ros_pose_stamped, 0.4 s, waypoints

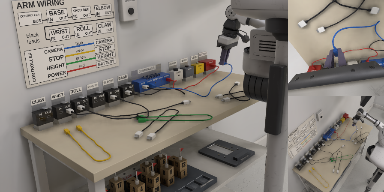R 628 -335 113, 22 4 -97, -15 99 1, 13. Base. Camera -255 920 460, 72 -63 -31, -67 -74 -6
pose: {position: {x: 0.6283, y: -0.3351, z: 0.1128}, orientation: {x: -0.072, y: 0.991, z: 0.012, w: 0.114}}
gripper: {position: 0.0129}
base: {forward: 0.0000, left: 0.0000, turn_left: 0.000}

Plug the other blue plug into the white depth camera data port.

pose: {position: {x: 0.6763, y: -0.3142, z: 0.1001}, orientation: {x: -0.034, y: 0.993, z: 0.006, w: 0.115}}
gripper: {position: 0.0000}
base: {forward: -0.0005, left: -0.0003, turn_left: -0.001}
